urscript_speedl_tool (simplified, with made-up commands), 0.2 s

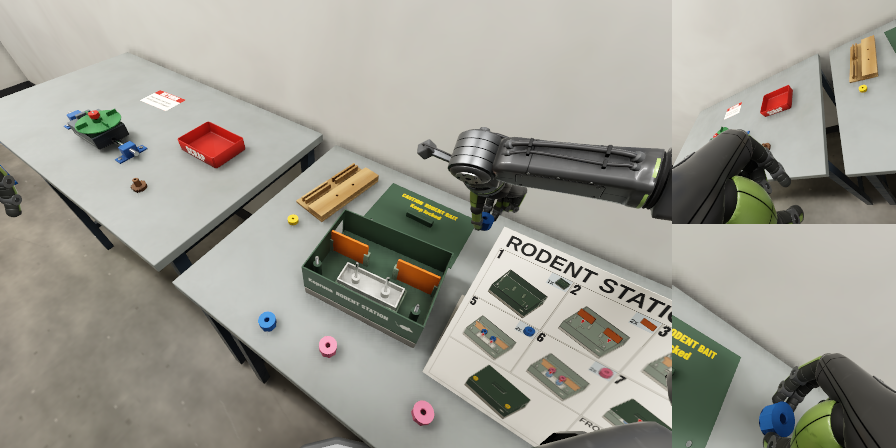R 301 492 438, 14 98 -15, 75 0 67, 26, tips 16 26 124, 24 67 126, 6 67 125, -10 42 56, -22 42 51. L -405 291 260, -1 100 0, -15 0 -99, 11, tips 15 -29 124, 15 -65 126, 6 -44 74, -10 -40 66, -21 -39 59. Base. Camera 625, 0 76 65, 100 0 0

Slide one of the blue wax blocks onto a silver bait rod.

right: speedl(in_tool([0.106, -0.163, -0.118, -0.24, -0.01, -1.10]), a=5)
right: rq_move(225)
right: set_thumb([0.000, 0.000, 0.000])
right: set_index([0.000, -0.006, -0.004])
right: set_middle([0.000, 0.000, 0.000])
right: set_ring([0.000, 0.000, 0.000])
right: set_little([0.000, 0.000, 0.000])
left: speedl(in_tool([0.000, 0.002, -0.001, 0.00, 0.00, 0.00]), a=5)
left: rq_move(227)
left: set_thumb([0.000, 0.000, 0.000])
left: set_index([0.000, 0.000, 0.000])
left: set_middle([0.000, 0.000, 0.000])
left: set_ring([0.000, 0.000, 0.000])
left: set_little([0.000, 0.000, 0.000])
set_base([0.000, 0.000, 0.00])
